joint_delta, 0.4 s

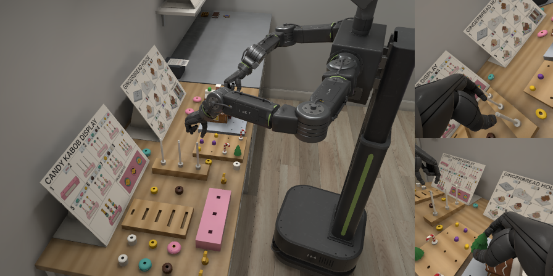R joints 76 11 -85 97 52 -55 78, 478 175 190, -18 43 -88, 92 40 0, 9, tips 13 24 104, 13 55 105, 5 38 53, -8 34 48, -18 34 44. L joints 80 88 -83 100 82 -51 12, 498 472 201, 0 -1 -100, -100 4 0, 17, tips 13 -18 105, 13 -61 105, 5 -36 62, -8 -34 56, -18 -33 50. Torso joints 737. Base. Camera 37 1373 969, 33 -71 -62, -91 -41 -1

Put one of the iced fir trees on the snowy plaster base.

R506701520619542508479491t502516495i502485495m500500500r500500500l500501499 L500500500499500501499499t500500500i500500500m500500500r500500500l500500500 B500500500
